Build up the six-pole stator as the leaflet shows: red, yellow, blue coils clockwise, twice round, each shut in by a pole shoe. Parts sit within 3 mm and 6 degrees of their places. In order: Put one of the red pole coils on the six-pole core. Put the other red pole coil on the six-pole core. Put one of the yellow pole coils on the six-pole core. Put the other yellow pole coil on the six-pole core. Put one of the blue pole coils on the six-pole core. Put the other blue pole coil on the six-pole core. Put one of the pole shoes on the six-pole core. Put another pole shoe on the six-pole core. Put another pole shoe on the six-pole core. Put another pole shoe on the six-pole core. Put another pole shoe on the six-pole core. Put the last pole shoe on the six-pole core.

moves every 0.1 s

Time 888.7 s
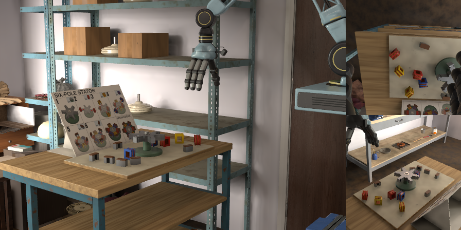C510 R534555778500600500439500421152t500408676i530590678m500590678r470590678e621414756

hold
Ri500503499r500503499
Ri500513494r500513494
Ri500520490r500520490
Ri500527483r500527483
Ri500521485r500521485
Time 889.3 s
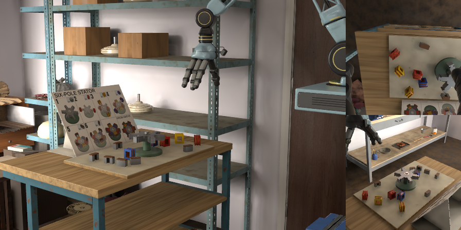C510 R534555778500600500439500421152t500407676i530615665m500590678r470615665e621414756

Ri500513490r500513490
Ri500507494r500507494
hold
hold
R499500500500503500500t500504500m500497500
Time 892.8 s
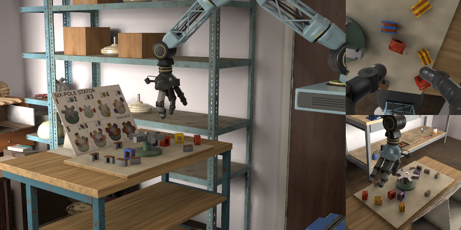C510 R492590788505600508546491588052t500461676i530625657m500536678r470625657e569451735

R491534502501518500500
R492533503501517500500
R492531503500516501500
R493526502500514501500
R496518502501510500500
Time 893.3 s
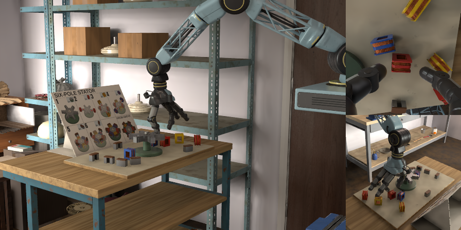C510 R488607789508599507570490570052t500461676i530625657m500536678r470625657e560466734

R498510500501506500500
hold
R500500500
hold
hold
R502505499
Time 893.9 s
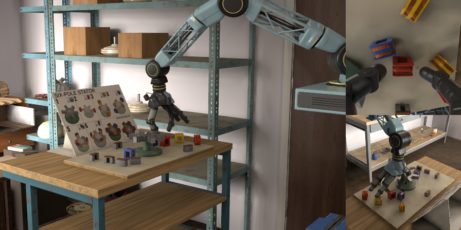C510 R487608789508599507573489568052t500461676i530625657m500536678r470625657e558469733

R505513498m500499500
R504518498500499500500t500504500m500496500
R502519499t500507500m500492500
R501513500t500510500m500495500
R501506501t500505500m500494500
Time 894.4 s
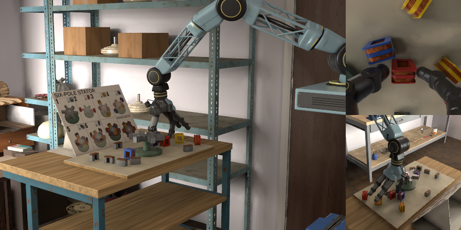C510 R489616788508599507572489569043t500465676i530625657m500531678r470625657e556473734

Rt500505500m500499500
Rt500504499i500499501m500492498r500499501
Rt500512496i500493506m500481493r500493506
Rt500519493m500470488
Rt500520493i500492506m500470488r500492506
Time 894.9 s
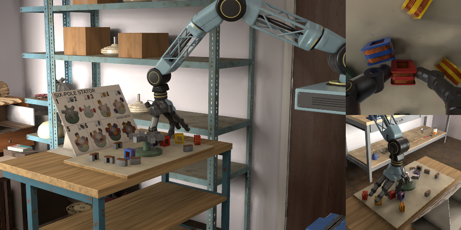C510 R489617788508599507572489569034t500470675i530620661m500528677r470620661e556473734

R500491500t500520493i500492506m500469488r500492506
R500477500t500520493i500492506r500492506
R500461500i500492505r500492505
R500448500i500492505r500492505
R499442499i500492505r500492505
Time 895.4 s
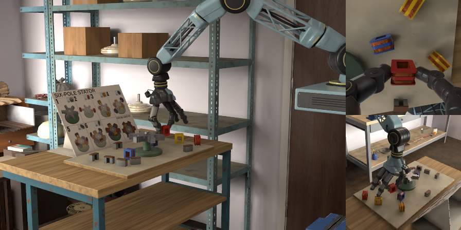C510 R489601789507599508572489569034t500471675i530608669m500527677r470608669e561464732

R499441497500498500500i500492505r500492505
R491454485499487500500i500492504r500492504
R480473467499470499500
R472489454500459499500i500495502r500495502
R469496448501455499500
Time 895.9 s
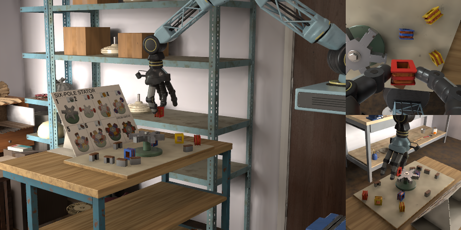C510 R483582779505600509548490587034t500471675i530598675m500527677r470598675e568452728

R470499449501455500500
R470500450500455500500
R470500450499455500500
R470500449499455500500
R471503451499456501500
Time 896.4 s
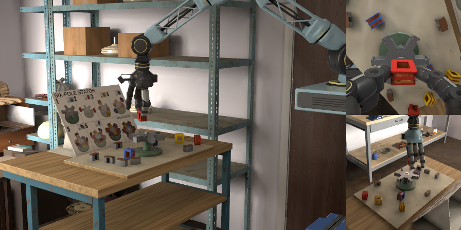C510 R466581751497599510464489593034t500471675i530596676m500527677r470596676e566455724

R472508453499457501500
R480524466500469501500
R490543484500485501500
R498550496
R500542501
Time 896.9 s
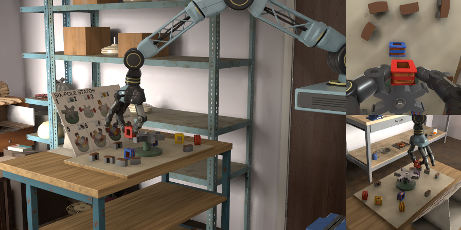C510 R455597733492599507420489559034t500471675i530596676m500527677r470596676e559467724

R502525502
R502509501
hold
hold
hold
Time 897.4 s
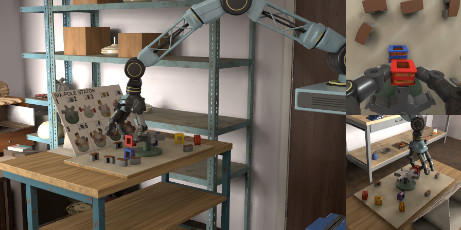C510 R456604733491599507421489560034t500471675i530596676m500527677r470596676e557470724

R502501504499500499500i500499501m500470489r500499501
R504501507499499499500
R504501508
R505499507
R506499508
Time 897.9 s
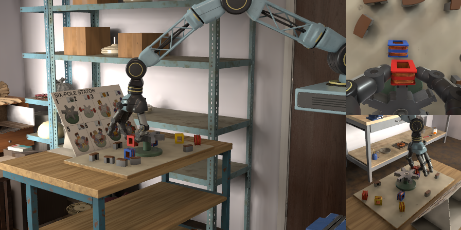C510 R458604736492600506420490559034t500471675i530595677m500527677r470595677e558469727

R508499510
R510500512
R511499514m500471489
R510499513
R509499511
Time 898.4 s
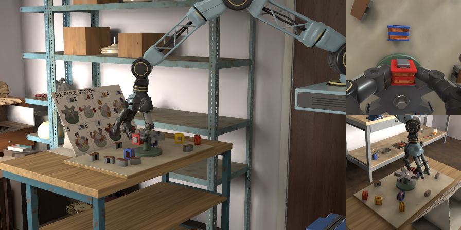C510 R463604743492600506420490559034t500471675i530595677m500527677r470595677e560466730

hold
R502499502
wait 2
Rt500515495m500478493
Rt500505499m500492498
Rt500499500m500500501
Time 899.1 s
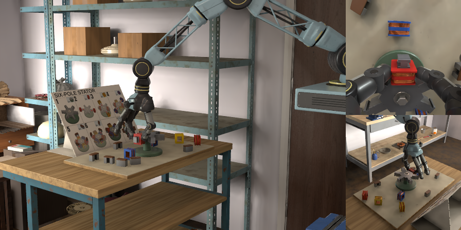C510 R464604744492600506420490560035t500470675i530595677m500528678r470595677e560465731

Rm500500499
Rt500499500m500500499
R500500500m500500499
R500498500t500499500m500501500
R499487499500498500500t500497500m500502500
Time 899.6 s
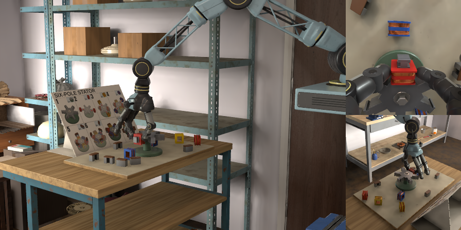C510 R464604744492600506420490560039t500468676i530595677m500530678r470595677e560465731

R502476500500494500500
R517478511500481500500
R533487524500467499500i500511494r500511494
R539493532500461499500t500496500i500517491m500504500r500517491
R540495532500461499500i500522486r500522486
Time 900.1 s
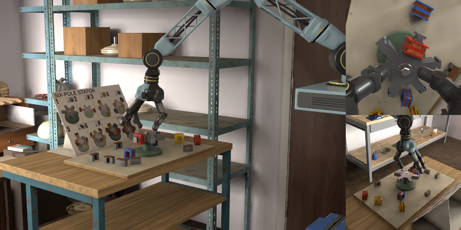C510 R474595752491600503403490520045t500465676i530605672m500533678r470605672e569452744

R540496531500461499500m500504500
R540497532499461498500t500498500i500511491r500511491
R540499532499461498500i500508494r500508494
R540501532500461499500
R541502532500460499500
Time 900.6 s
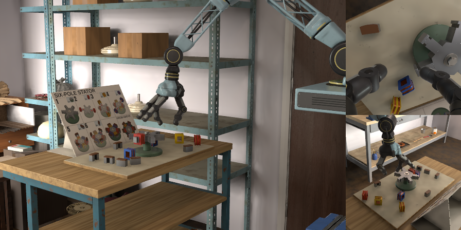C510 R496594769492600497415492448052t500462676i530623658m500536678r470623658e583444769

R542505533500459498500i500501499r500501499e526498542
R543511535500458498500i500501499r500501499
R543517534500458499500
R543522534500459499500
R538522529500463499500
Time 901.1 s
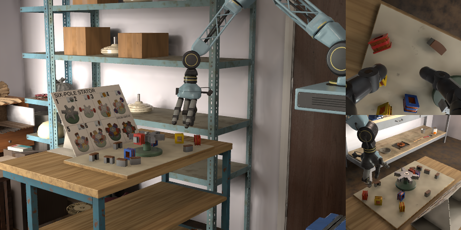C510 R517600786497600494471493405052t500462676i530625657m500537678r470624657e597446792

R530519522500471500500
R519512514501481500500
R509505506
hold
R499500500
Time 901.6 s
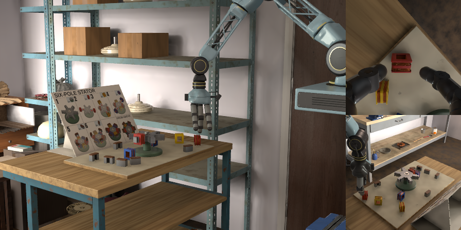C510 R528607795500600494509494401052t500462676i530625657m500537678r470625657e602449800

R500500500500500500500
R500500500
hold
R500505501
R500515502500499500500
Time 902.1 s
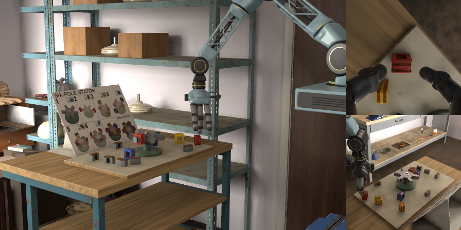C510 R528608795500600494509494401052t500462676i530625657m500537678r470625657e601450801

R499521502t500503500m500497500
R499521501t500507500m500494500
R500514500t500510500m500491500
Rt500502500m500497500
R501501500t500508498i500495504m500487497r500495504
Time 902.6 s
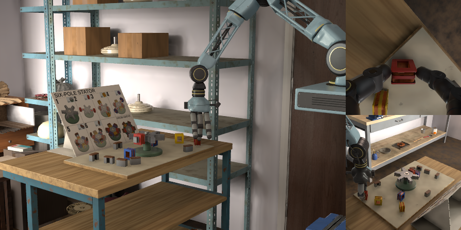C510 R528616795500600494510494401039t500468676i530625657m500530678r470625657e597455802

Rt500514495i500493506m500477492r500493506
Rt500520493i500492506m500471488r500492506
Ri500492506m500473489r500492506
Rt500521493i500492506m500471489r500492506
R499492499500499500500i500492505r500492505
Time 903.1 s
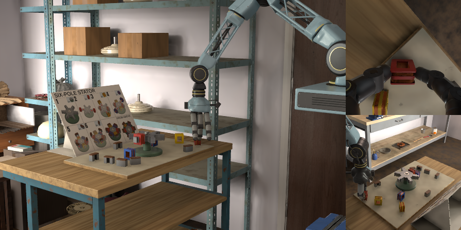C510 R528616795500600494510494401034t500470675i530613666m500527677r470613666e597455802

R496479498500497500500i500492505r500492505
R485470493500491500500i500492505r500492505
R469467486500482500500i500492505r500492505
R456474480500475500500i500492505r500492504
R449484476500471500500i500492504r500493504
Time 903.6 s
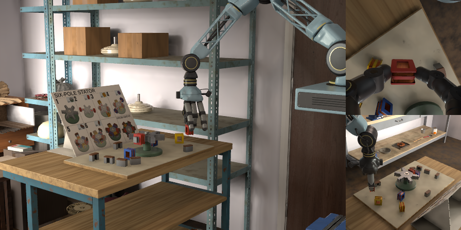C510 R516602790502600494534494406034t500470675i530601674m500527677r470601673e597453800

R447494475500470500500i500495502r500494503
R446502475500470500500
R452506477500473500500i500498501
R462507481500478501500
R476505488500486501500
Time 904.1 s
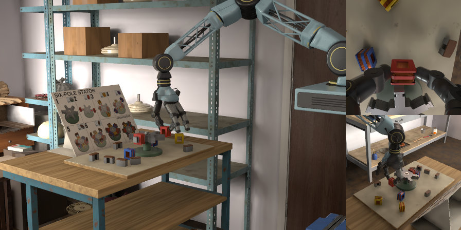C510 R490603777506600496577493436034t500470675i530595676m500527677r470595676e581470797

R491502496
hold
hold
R500499500500500501500
R499500499
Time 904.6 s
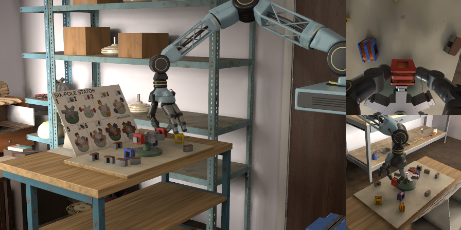C510 R487603776505600496580494440034t500470675i530594677m500527677r470595676e579472796

R498500498499501500500
R496499496
R495499495
R495500493
R494500491
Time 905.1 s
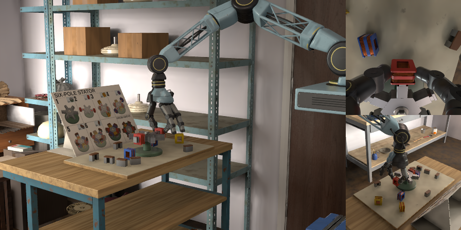C510 R485603773505600495579493439034t500470675i530594677m500527677r470595676e578473795

R492500489
R490499487
R490499487
R491499488
R493499491
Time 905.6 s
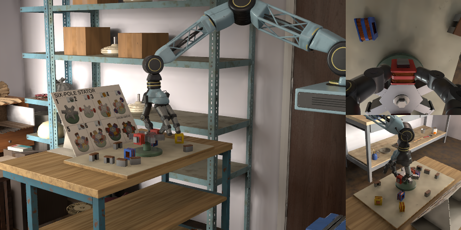C510 R480604767505600495579493439034t500470675i530594677m500527677r470595676e574475791

hold
hold
R501499500
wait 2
Rt500515495m500477492
Rt500505499m500492498
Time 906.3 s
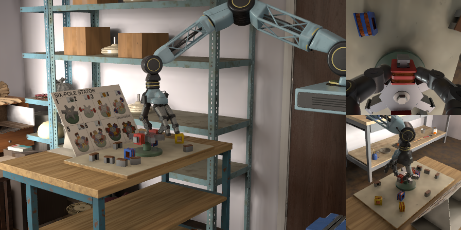C510 R479604766505600495579493439034t500470675i530594677m500527677r470595676e573476790

Rt500499500m500500501
R500500500m500501500
Rt500499500
Rm500500499
R501498501
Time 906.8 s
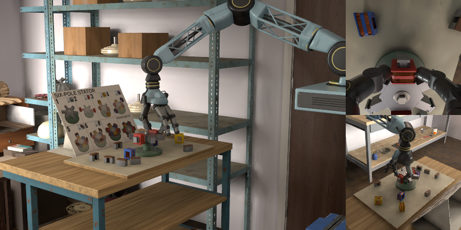C510 R479604766505600495579493439039t500468675i530594677m500530678r470595676e573476790

R502489503t500497499m500502499
R504479509499502501500
R502478523497509502500t500498500
R499483539495516503500t500498501i500514493m500503501r500513493
R497490549494520504500t500496501i500519489m500504501r500517491
